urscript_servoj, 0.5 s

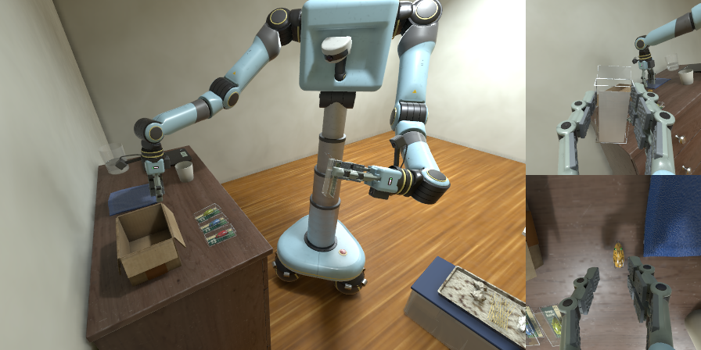R joints 40 30 41 21 -78 -157, 546 -564 56, 11 -8 -99, -71 -70 -2, 36. L joints 32 -2 51 100 -81 59, 573 -3 234, 17 -97 18, -91 -22 -35, 41. Torso joints 563. Camera 1094 -26 514, -83 -24 -50, -26 96 -4
servoj([0.7019, 0.5291, 0.7162, 0.3672, -1.3558, -2.7320]) # right
rq_move(167) # right
servoj([0.5500, -0.0385, 0.8878, 1.7487, -1.4071, 1.0261]) # left
rq_move(153) # left
set_torso([0.563])

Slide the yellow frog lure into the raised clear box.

servoj([0.6924, 0.5272, 0.7208, 0.3499, -1.3283, -2.7316]) # right
servoj([0.5506, -0.0385, 0.8868, 1.7492, -1.4077, 1.0255]) # left
rq_move(159) # left
